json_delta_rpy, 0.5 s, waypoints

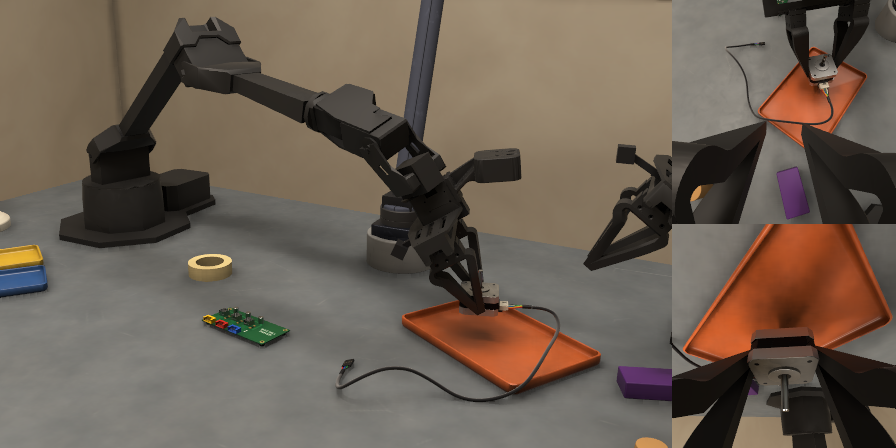R 190 173 54, -15 51 -85, -96 -28 0, 41. L 236 302 136, 8 -59 -80, -100 -5 -7, 28. Camera 942 388 382, -84 -44 -31, -46 89 0

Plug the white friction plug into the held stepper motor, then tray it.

{"right": {"position": {"x": -7.9, "y": 7.2, "z": -27.4}, "rotation": {"roll": 1.1, "pitch": 0.2, "yaw": 2.0}, "grip": 0.48}, "left": {"position": {"x": -2.1, "y": 1.9, "z": 0.3}, "rotation": {"roll": 0.2, "pitch": 0.3, "yaw": -0.3}}}
